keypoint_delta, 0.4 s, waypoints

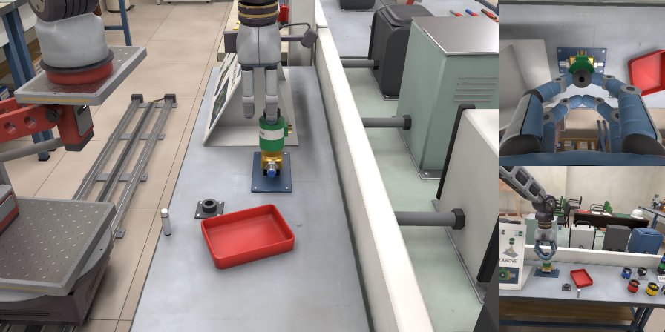R 10 338 693, 1 100 0, -1 0 -100, 22, tips 19 -18 146, 18 19 146, -18 6 141, -18 -6 141. Base. Camera 463, -1 54 84, 100 2 0

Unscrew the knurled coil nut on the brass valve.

R508500486478500475520500524t500515494i500479492m500494497r500506497 B500500500
